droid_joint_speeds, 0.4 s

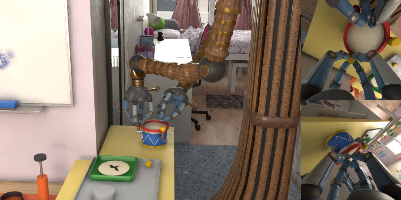R joints -86 -48 21 95 4 6 15, 361 -79 120, 41 72 -55, 27 48 83, 12, tips 0 -16 179, 16 0 179, 0 16 179, -15 0 179. L joints -20 5 -18 83 1 -89 32, 480 -32 113, 0 0 -100, -100 10 0, 20, tips 0 20 177, 19 0 177, -1 -19 177, -20 1 177. Torso joints 671. Camera 209 1738 829, 11 -94 -32, -99 -12 0

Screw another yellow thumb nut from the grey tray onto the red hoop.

[0.00, 0.00, 0.00, 0.00, 0.00, 0.00, 0.00, 0.91, 0.000, 0.000, 0.000, 0.000, 0.000, 0.000, 0.000, 0.000, 0.000, 0.000, 0.000, 0.000, 0.07, 0.00, -0.07, 0.00, 0.01, 0.00, -1.82, 0.97, 0.000, 0.000, 0.000, 0.000, 0.000, 0.000, 0.000, 0.000, 0.000, 0.000, 0.000, 0.000, 0.000]
